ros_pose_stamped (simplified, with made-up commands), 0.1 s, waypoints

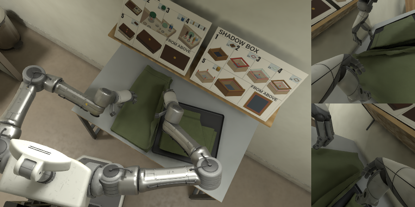R 582 -392 915, 12 -4 -99, 94 32 10, 56, tips 13 15 134, 25 87 135, 7 87 135, -11 87 131. L 520 -177 904, 1 -2 -100, -65 76 -2, 58, tips 13 -14 134, 25 -88 135, 7 -88 135, -11 -89 131. Base. Camera 42 -335 2322, 34 0 -94, 22 -97 8
right_pose: {position: {x: 0.5820, y: -0.3918, z: 0.9149}, orientation: {x: 0.584, y: 0.809, z: 0.018, w: 0.063}}
right_gripper: {position: 0.0561}
right_thumb: {thumb_x: 0.0127, thumb_y: 0.0148, thumb_z: 0.1338}
right_index: {index_x: 0.0248, index_y: 0.0868, index_z: 0.1354}
right_middle: {middle_x: 0.0066, middle_y: 0.0873, middle_z: 0.1353}
right_ring: {ring_x: -0.0113, ring_y: 0.0875, ring_z: 0.1311}
left_pose: {position: {x: 0.5196, y: -0.1774, z: 0.9036}, orientation: {x: -0.349, y: 0.937, z: -0.010, w: 0.002}}
left_gripper: {position: 0.0582}
left_thumb: {thumb_x: 0.0125, thumb_y: -0.0138, thumb_z: 0.1341}
left_index: {index_x: 0.0247, index_y: -0.0879, index_z: 0.1354}
left_middle: {middle_x: 0.0067, middle_y: -0.0885, middle_z: 0.1353}
left_ring: {ring_x: -0.0113, ring_y: -0.0886, ring_z: 0.1312}
base: {forward: 0.0000, left: 0.0000, turn_left: 0.000}

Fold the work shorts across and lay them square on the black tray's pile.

right_pose: {position: {x: 0.5641, y: -0.3817, z: 0.9116}, orientation: {x: 0.611, y: 0.790, z: 0.012, w: 0.044}}
right_gripper: {position: 0.0599}
right_thumb: {thumb_x: 0.0117, thumb_y: 0.0118, thumb_z: 0.1338}
right_index: {index_x: 0.0248, index_y: 0.0898, index_z: 0.1354}
right_middle: {middle_x: 0.0066, middle_y: 0.0903, middle_z: 0.1353}
right_ring: {ring_x: -0.0113, ring_y: 0.0905, ring_z: 0.1311}
left_pose: {position: {x: 0.5435, y: -0.1593, z: 0.8986}, orientation: {x: -0.379, y: 0.925, z: -0.008, w: 0.003}}
left_gripper: {position: 0.0623}
left_thumb: {thumb_x: 0.0115, thumb_y: -0.0108, thumb_z: 0.1341}
left_index: {index_x: 0.0247, index_y: -0.0909, index_z: 0.1354}
left_middle: {middle_x: 0.0066, middle_y: -0.0915, middle_z: 0.1353}
left_ring: {ring_x: -0.0113, ring_y: -0.0916, ring_z: 0.1312}
base: {forward: 0.0000, left: 0.0000, turn_left: 0.001}
